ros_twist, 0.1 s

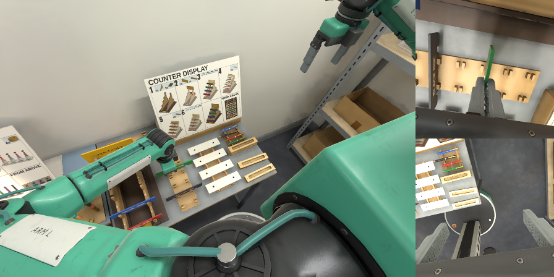R 437 -245 1254, 0 0 -100, 0 -100 0, 110. L 459 263 864, 0 0 -100, 100 6 0, 3. Base. Camera 120 272 1580, 49 -25 -83, -39 -92 5

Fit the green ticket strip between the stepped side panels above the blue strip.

right_twist: {linear: {x: 0.000, y: 0.000, z: 0.000}, angular: {x: 0.00, y: 0.00, z: 0.00}}
right_gripper: {position: 0.110}
left_twist: {linear: {x: -0.017, y: 0.074, z: 0.212}, angular: {x: 0.00, y: 0.00, z: 0.00}}
left_gripper: {position: 0.000}
cmd_vel: {linear: {x: 0.000, y: 0.000}, angular: {z: 0.00}}
